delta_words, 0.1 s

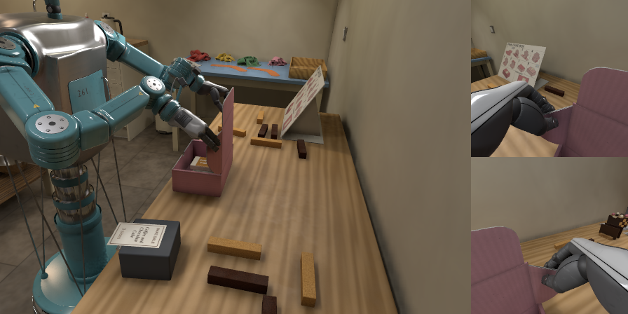R -40 382 822, 57 74 36, 54 -1 -84, 0, tips 12 42 123, 22 52 126, 5 57 127. L -7 384 1091, 45 74 -49, -73 0 -68, 0, tips 14 -41 124, 22 -52 126, 4 -56 126. Base. Camera 576, 2 46 89, 100 -5 0

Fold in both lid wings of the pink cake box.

R left 6 down 2 away 27 cw 5 open 1t507512496i498490495m500488494 L left 13 down 1 near 23 ccw 5 open 1t505488496i498512495m501510496 B500500500
